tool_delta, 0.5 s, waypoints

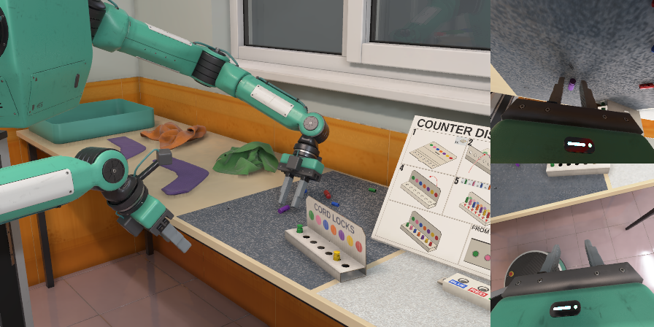R -139 438 966, 50 78 37, 59 0 -81, 49. L 103 531 1393, -35 83 -42, 76 0 -64, 31. Camera 552, -1 29 96, 100 2 0

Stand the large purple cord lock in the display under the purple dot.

R500500500500500500500 L493501514500500500497
